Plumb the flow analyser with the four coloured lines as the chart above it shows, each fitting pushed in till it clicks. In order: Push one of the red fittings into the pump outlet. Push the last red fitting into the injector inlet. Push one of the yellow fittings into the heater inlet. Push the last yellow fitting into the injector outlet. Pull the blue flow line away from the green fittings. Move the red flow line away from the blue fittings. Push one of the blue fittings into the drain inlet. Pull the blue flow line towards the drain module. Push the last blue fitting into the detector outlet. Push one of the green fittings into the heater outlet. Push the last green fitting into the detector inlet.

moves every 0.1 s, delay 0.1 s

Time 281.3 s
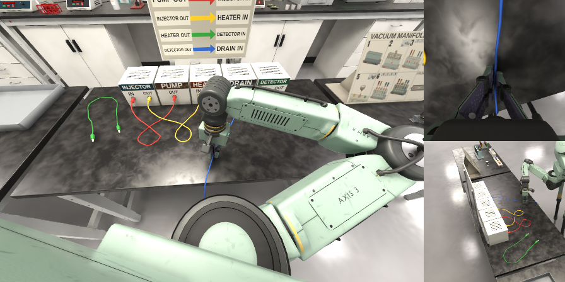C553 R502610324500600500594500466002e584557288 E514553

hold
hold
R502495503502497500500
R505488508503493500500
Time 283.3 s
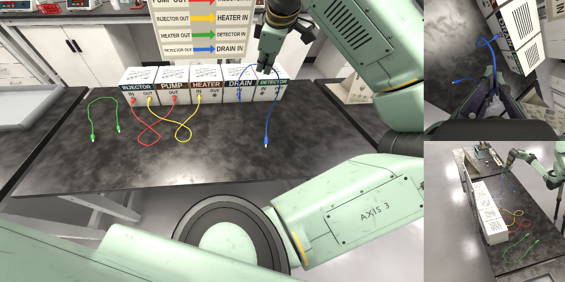C553 R542550367514589544537455581001e583543280 E514553

R540477526499475481500e495492504
R536479523498478483500
R527485518499483487500
R516491511500490492500
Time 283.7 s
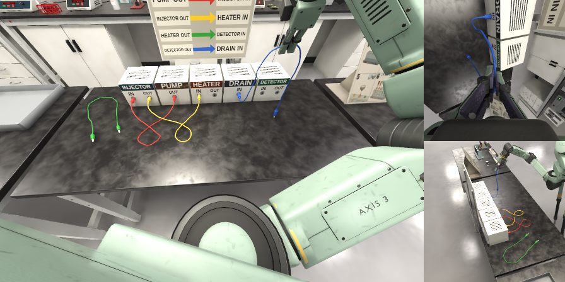C553 R559540377520586547496453588001e581539282 E514553

R508496506500495495500
hold
hold
hold
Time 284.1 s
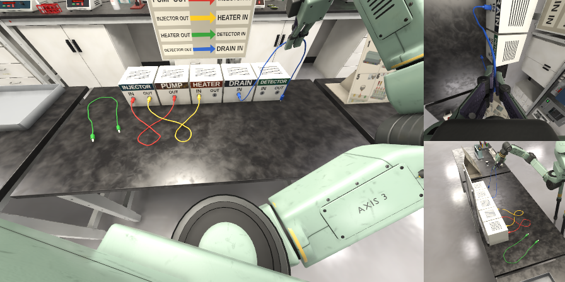C553 R562538379522585548487454588001e580539283 E514553

hold
hold
hold
hold
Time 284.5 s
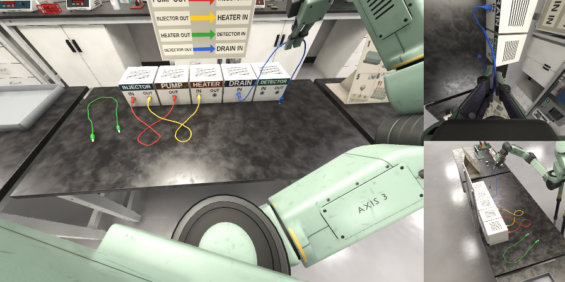C553 R561538379522585548487454588001e580539283 E514553

hold
hold
hold
hold
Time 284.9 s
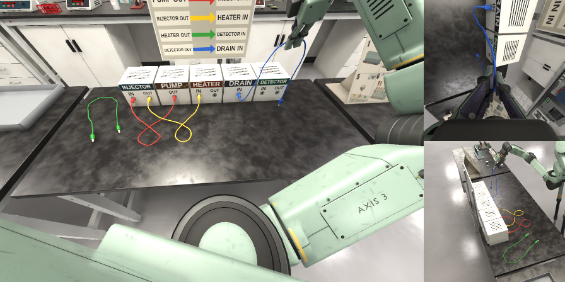C553 R561538379522585548488454588001e580539283 E514553

hold
hold
hold
hold
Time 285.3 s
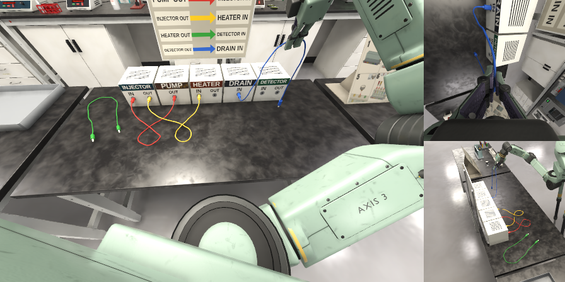C553 R561538379522585548488454588001e580539283 E514553

hold
hold
hold
hold
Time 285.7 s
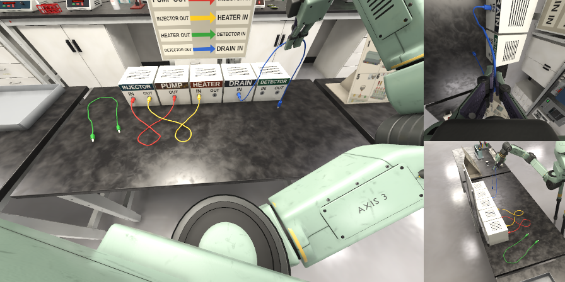C553 R561538379522585548488454588001e580539283 E514553

hold
hold
hold
hold
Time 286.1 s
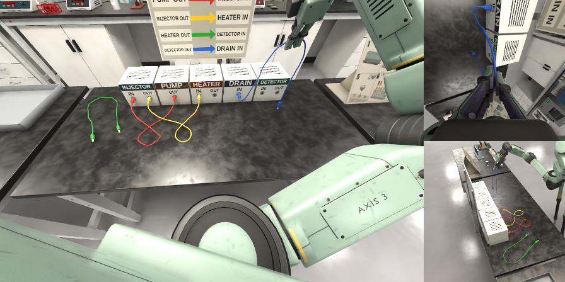C553 R561538379522585548488454588001e580539283 E514553

hold
hold
hold
hold
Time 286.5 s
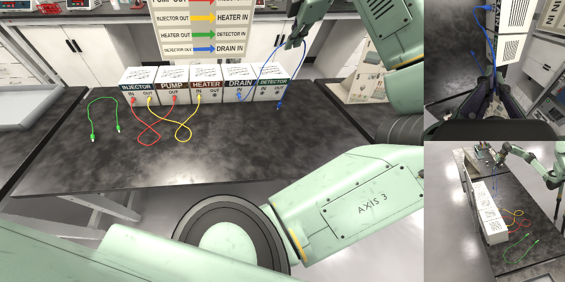C553 R561538379522585548488454588001e580539283 E514553

hold
hold
hold
hold
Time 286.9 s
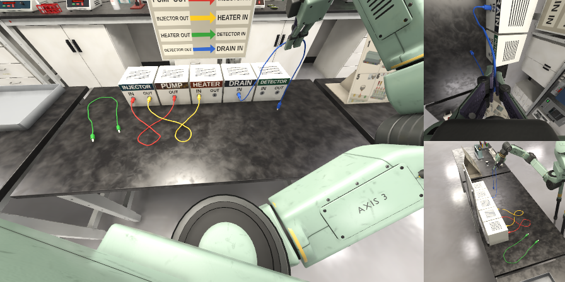C553 R561538379522585548488454588001e580539283 E514553

hold
hold
hold
hold
